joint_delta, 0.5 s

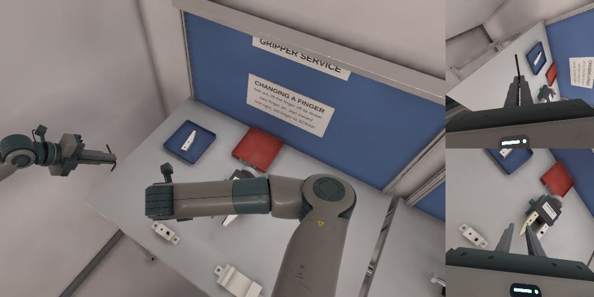R joints 83 18 -98 121 -124 101 85, 550 -51 115, 43 -16 -89, 25 -93 28, 33. L joints 34 60 -36 115 72 -56 -95, 630 278 135, 50 -50 -70, 50 -50 71, 5. Torso joints 780. Base. Camera 215 -200 906, 57 14 -81, 22 -97 -1

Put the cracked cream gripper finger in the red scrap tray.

R502523436501384507867504 L499500500500500501499495 B500500500
